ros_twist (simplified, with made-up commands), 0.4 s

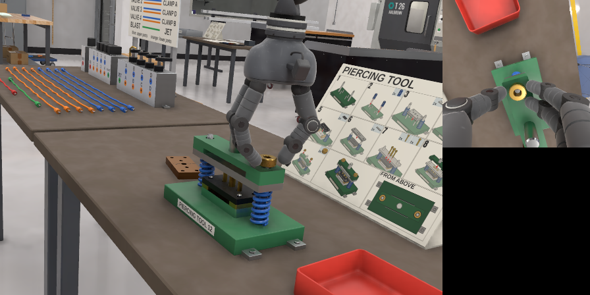R 817 -347 152, 0 1 -100, -98 20 0, 32, tips 0 -28 177, 15 26 178, -15 26 178. Base. Camera 427 -1002 360, 41 87 -27, 91 -40 10

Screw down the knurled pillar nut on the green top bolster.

twist: {linear: {x: 0.000, y: 0.004, z: 0.000}, angular: {x: 0.00, y: 0.00, z: 1.86}}
gripper: {position: 0.032}
thumb: {thumb_x: 0.000, thumb_y: 0.000, thumb_z: 0.000}
index: {index_x: 0.000, index_y: 0.000, index_z: 0.000}
middle: {middle_x: 0.000, middle_y: 0.000, middle_z: 0.000}
cmd_vel: {linear: {x: 0.000, y: 0.000}, angular: {z: 0.000}}
